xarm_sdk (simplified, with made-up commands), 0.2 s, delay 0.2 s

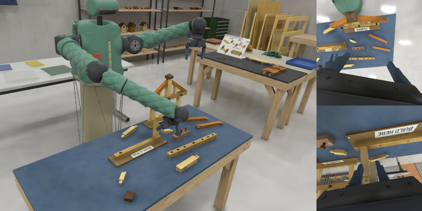R 744 224 891, -65 -22 -73, 38 -92 -5, 36. L 530 532 1252, 0 0 -100, 0 100 0, 110. Base. Camera 1867 -347 1651, -81 39 -44, 40 91 8
right.set_servo_cartesian([743.8, 224.3, 890.6, -176.0, 42.9, 24.9])
right.set_gripper_position(279)
left.set_servo_cartesian([529.9, 531.5, 1252.0, -179.9, -0.1, 180.0])
left.set_gripper_position(850)
base.move(0.0, 0.0, 0.0)

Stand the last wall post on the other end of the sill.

right.set_servo_cartesian([757.6, 149.5, 917.5, -164.5, 31.7, 46.6])
right.set_gripper_position(340)
left.set_servo_cartesian([529.9, 529.3, 1252.9, -179.9, -0.1, 180.0])
